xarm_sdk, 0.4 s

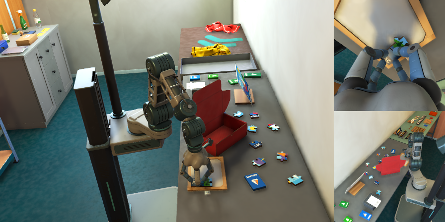R 263 -420 33, 0 0 -100, -15 -99 0, 24, tips 0 -16 157, 26 0 157, 0 27 158, -27 0 157. Base. Camera 91 -1467 1022, 6 85 -52, 98 -14 -11
arm.set_servo_cartesian([263.1, -420.5, 33.4, 180.0, 0.1, -8.5])
arm.set_gripper_position(128)
arm.move_thumb(0.0, -16.4, 157.4)
arm.move_index(26.2, 0.0, 156.7)
arm.move_middle(0.0, 26.8, 158.3)
arm.move_ring(-27.3, 0.0, 156.5)
base.move(0.0, 0.0, 0.0)

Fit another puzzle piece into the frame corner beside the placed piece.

arm.set_servo_cartesian([263.0, -420.5, 33.5, 179.9, 0.1, -8.6])
arm.set_gripper_position(293)
arm.move_thumb(0.0, -37.1, 157.6)
arm.move_index(37.4, 0.0, 157.8)
arm.move_middle(0.0, 37.2, 158.1)
arm.move_ring(-37.4, 0.0, 157.5)
